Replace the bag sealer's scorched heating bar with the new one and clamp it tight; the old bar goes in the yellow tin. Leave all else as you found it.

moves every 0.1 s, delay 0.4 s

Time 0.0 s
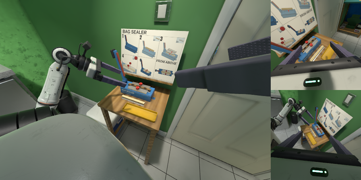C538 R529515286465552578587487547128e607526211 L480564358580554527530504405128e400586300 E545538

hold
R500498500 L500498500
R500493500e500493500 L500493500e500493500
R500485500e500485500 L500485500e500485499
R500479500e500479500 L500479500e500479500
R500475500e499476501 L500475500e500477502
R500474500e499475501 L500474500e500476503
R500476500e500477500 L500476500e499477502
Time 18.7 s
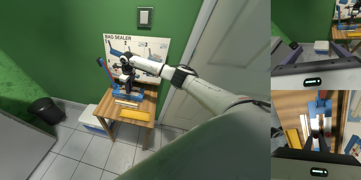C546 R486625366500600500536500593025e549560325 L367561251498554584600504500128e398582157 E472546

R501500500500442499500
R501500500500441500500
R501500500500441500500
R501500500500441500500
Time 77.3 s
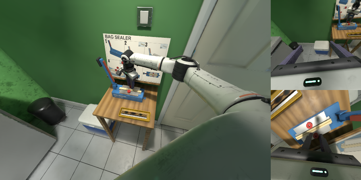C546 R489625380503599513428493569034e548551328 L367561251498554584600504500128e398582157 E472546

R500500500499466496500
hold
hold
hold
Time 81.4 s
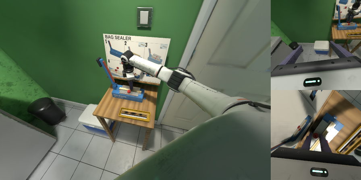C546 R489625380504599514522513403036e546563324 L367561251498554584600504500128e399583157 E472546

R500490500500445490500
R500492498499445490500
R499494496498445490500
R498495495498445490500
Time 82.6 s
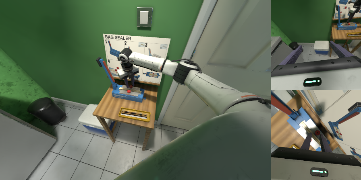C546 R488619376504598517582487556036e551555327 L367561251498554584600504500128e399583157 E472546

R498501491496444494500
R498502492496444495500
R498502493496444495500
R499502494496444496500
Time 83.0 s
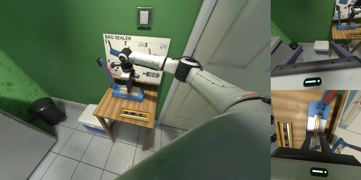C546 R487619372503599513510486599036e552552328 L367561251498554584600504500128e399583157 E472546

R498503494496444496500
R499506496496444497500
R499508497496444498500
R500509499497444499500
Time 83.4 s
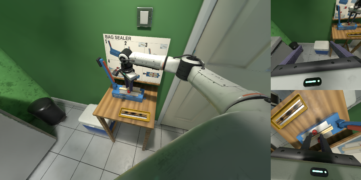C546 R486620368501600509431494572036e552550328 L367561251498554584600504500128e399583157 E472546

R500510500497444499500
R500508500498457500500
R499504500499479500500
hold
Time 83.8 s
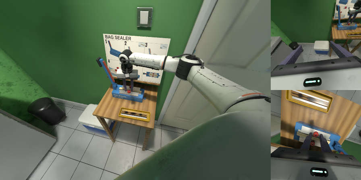C546 R486622367500600504400500496036e552550328 L367561251498554584600504500128e399583157 E472546

hold
hold
R501500500500500500464
hold
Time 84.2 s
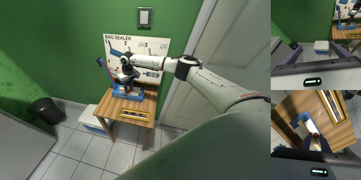C546 R486625367499600500420500440036e551550328 L367561251498554584600504500128e399583157 E472546

hold
hold
hold
R500500500
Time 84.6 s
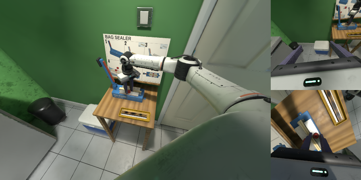C546 R486625367499600500421500439036e550550328 L367561251498554584600504500128e399583157 E472546

R500500500500513500500
R501500499500535500500
R501499499500551500500
R501499499499556500500
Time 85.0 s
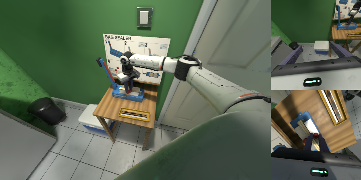C546 R486625366499600500421500439025e551550328 L367561251498554584600504500128e399583157 E472546

R501500499499556500500
R500500499499556500500
R500500499499557500500e500507498
R500500499500557500500
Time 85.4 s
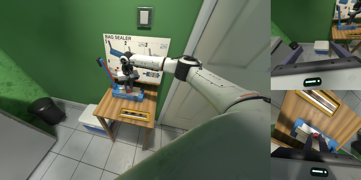C546 R486625366500600501400500491025e551551328 L367561251498554584600504500128e399583157 E472546

R500500499500557500500
R500500499500556501500
R500500499500556501500
R500500500500557501500
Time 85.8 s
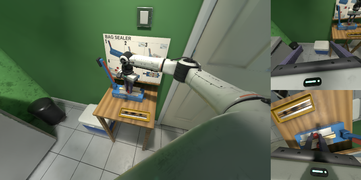C546 R486625366500600501428500570025e550553327 L367561251498554584600504500128e399582157 E472546

R500500500500557500500
R500500500500556500500
R500500500500556501500
R500500500500556501500
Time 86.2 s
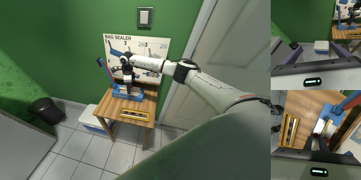C546 R486625366500600500506500600025e550554327 L367561251498554584600504500128e398582157 E472546

R500500500500557500500
R500500500500557500500
R500500500500556501500
R500500500500556501500
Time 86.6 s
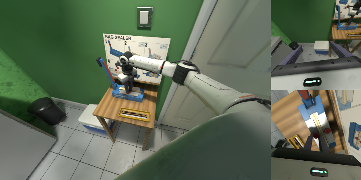C546 R486625366500600501579500561025e550556327 L367561251498554584600504500128e399582157 E472546

R500500500500557501500
R501500500500557501500
R501500500500556501500
R501500500500556500500
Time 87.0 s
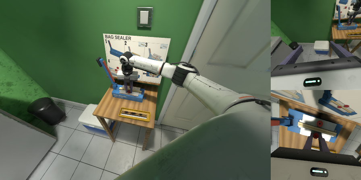C546 R486625366500600500598500480025e550558326 L367561251498554584600504500128e399582157 E472546

R501500500500557500500
R501500500500557500500
R501500500500543500510
R501500500500520500508
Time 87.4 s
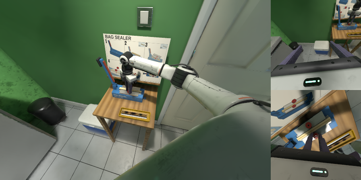C546 R486625366500600500548500413025e549560325 L367561251498554584600504500128e399582157 E472546

R501500500500505500500
hold
hold
hold
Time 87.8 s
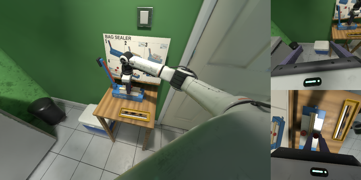C546 R486625366500600500480500402025e549562325 L367561251498554584600504500128e399582157 E472546

hold
hold
R499499499500475500500
R499499499500450500500
R500500500500442500500
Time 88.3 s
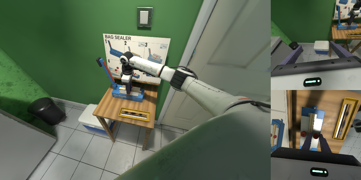C546 R486625366500600500478500402033e549562325 L367561251498554584600504500128e399582157 E472546

R500500501500442500500
R500500500500441500500
R500500500500441500500
R500499500500441500500
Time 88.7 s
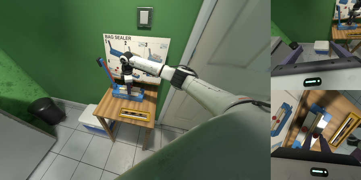C546 R486625366500600500526500404033e549561325 L367561251498554584600504500128e398582157 E472546

R500499500500441500500
R500500500500441500500
R500500501500441500500
R500500500500441500500
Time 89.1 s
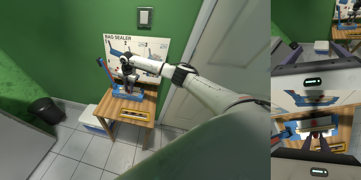C546 R486625366500600500592500460033e549558326 L367561251498554584600504500128e398582157 E472546

R500500500500442500500
R500500500500442501500
R500500500500441500500
R500500500500441500500
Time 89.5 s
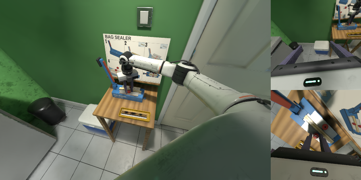C546 R486625366500600500588500547033e549556327 L367561251498554584600504500128e398582157 E472546

R500500500499441500500
R500500500499441500500
R500500500500441500500
R500500500500442500500
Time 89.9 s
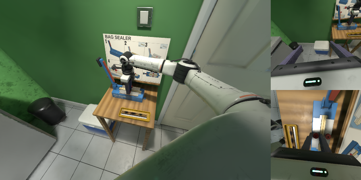C546 R486625366500600501519499598033e550554327 L367561251498554584600504500128e398582157 E472546

R500500500500442500500
R500500500500441500500
R500500500500445500467
R500499500500466500500
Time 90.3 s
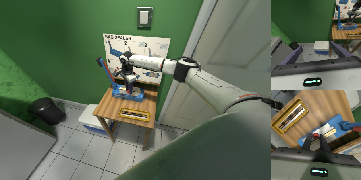C546 R486625366500600500435500576033e550552327 L367561251498554584600504500128e398582157 E472546

R500500500
R500500500
R500500500500504500500
R500500500500525500500
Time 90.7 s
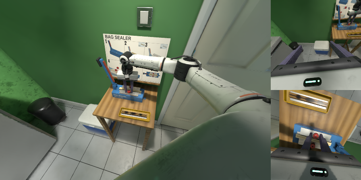C546 R486625366500600500400500504031e550551328 L367561251498554584600504500128e398582157 E472546

R500500500500547500500
R500500500500557500500
R500500500500559500500
R500500500500559500500e500507498
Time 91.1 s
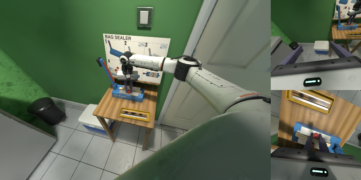C546 R486625366500600500400500508024e550551328 L367561251498554584600504500128e398582157 E472546

R500500500500558500500
R500500500500558500500
R501500500500559500500
R501500499500559500500
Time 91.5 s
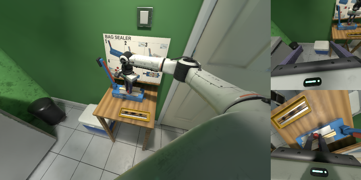C546 R486625366500600500440500580024e550552327 L367561251498554584600504500128e398582157 E472546

R501500499500559500500
R500500499500559500500
R500500499500559500500
R500500499500559500500
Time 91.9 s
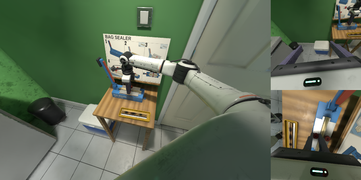C546 R486625366500600500525500597024e550555327 L367561251498554584600504500128e399583157 E472546

R500500499500558500500
R500500499500558500500
R500500499500559500500
R500500499500559500500
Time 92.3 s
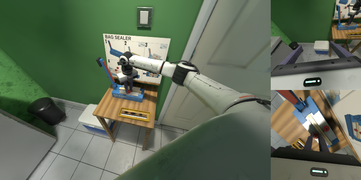C546 R486625366500600500591500541024e550556326 L367561251498554584600504500128e399583157 E472546

R500500499500559500500
R500500499500559501500
R499500499500559501500
R499500499500558500500
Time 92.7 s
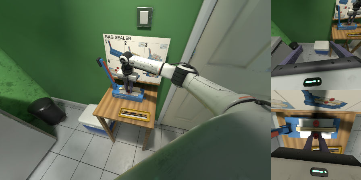C546 R486625366500600500589500454024e549558326 L367561251498554584600504500128e399583157 E472546

R499500499500554500510
R499500499500534500500
R499500499500512500500
R500500500
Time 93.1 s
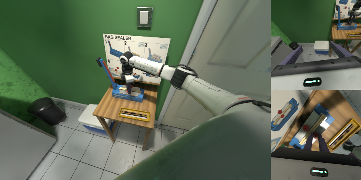C546 R486625366500600500520500402024e549560325 L367561251498554584600504500128e398583157 E472546

hold
hold
hold
R500500500500475500500
